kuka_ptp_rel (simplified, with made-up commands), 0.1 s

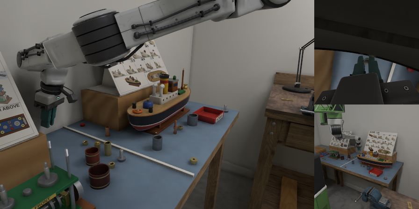R joints -38 70 92 60 -64 -66 -36, 966 37 64, 26 4 -96, 16 -99 0, 13. Torso joints 553. Base. Camera 389 567 376, 29 -90 -32, -95 -31 3

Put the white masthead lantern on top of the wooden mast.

PTP_REL {A1 -1.14, A2 1.79, A3 -0.55, A4 3.26, A5 -0.78, A6 -2.28, A7 -1.40}
GRIP(8.5)
